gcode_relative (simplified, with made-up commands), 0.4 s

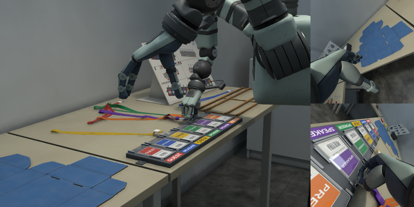R 327 -229 13, 0 0 -100, 37 93 0, 0, tips 14 33 89, 16 42 90, 5 37 62, -8 34 55. L 325 458 271, 0 0 -100, -100 0 0, 81, tips 13 10 103, 18 -89 104, 3 -90 105, -11 -90 102. Base. Camera 173 1155 427, 20 -95 -24, -98 -20 -2

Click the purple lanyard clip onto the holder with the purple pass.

T1 G91 G1 X0.8 Y0.0 Z-4.1
T1 M100 (thumb) 3.3 15.5 -12.5
T1 M100 (index) 3.6 -12.7 -12.8
T1 M100 (middle) 0.7 0.1 -5.1
T1 M100 (ring) 0.0 0.3 -4.3
T2 G91 G1 X0.3 Y0.3 Z-0.2
